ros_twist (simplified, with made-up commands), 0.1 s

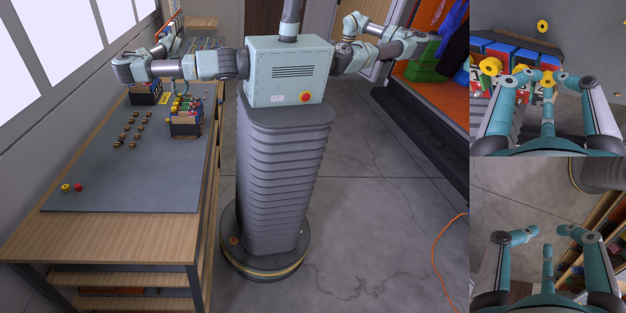R 328 -421 232, 0 0 -100, 33 94 0, 34, tips 0 -25 146, 22 12 147, -22 12 147. L 341 416 162, 0 0 -100, 82 57 0, 20, tips 0 17 146, 16 -8 145, -16 -9 147. Base. Camera -864 331 729, 76 -13 -64, -16 -99 1

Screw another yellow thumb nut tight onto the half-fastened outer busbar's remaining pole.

right_twist: {linear: {x: 0.000, y: 0.000, z: 0.000}, angular: {x: 0.00, y: 0.00, z: 0.00}}
right_gripper: {position: 0.035}
right_thumb: {thumb_x: 0.000, thumb_y: 0.000, thumb_z: 0.000}
right_index: {index_x: 0.000, index_y: 0.000, index_z: 0.000}
right_middle: {middle_x: 0.000, middle_y: 0.000, middle_z: 0.000}
left_twist: {linear: {x: 0.000, y: 0.000, z: 0.000}, angular: {x: 0.00, y: 0.01, z: -1.84}}
left_gripper: {position: 0.005}
left_thumb: {thumb_x: 0.000, thumb_y: 0.000, thumb_z: 0.000}
left_index: {index_x: 0.000, index_y: 0.000, index_z: 0.000}
left_middle: {middle_x: 0.000, middle_y: 0.000, middle_z: 0.000}
cmd_vel: {linear: {x: 0.000, y: 0.000}, angular: {z: 0.00}}
